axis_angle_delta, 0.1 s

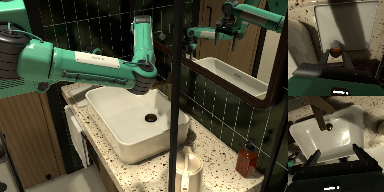R 607 45 1178, 0 0 -100, 0 -100 0, 110. L 471 478 912, 0 0 -100, 19 98 0, 44. Base. Camera 138 -1040 1746, 33 78 -52, 91 -41 -3

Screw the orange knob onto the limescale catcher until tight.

right position: 0.0 0.0 0.0; rotation: 0.02 -1.00 0.06 0.1
left position: 0.1 -0.2 0.0
base: 0.0 0.0 0.0
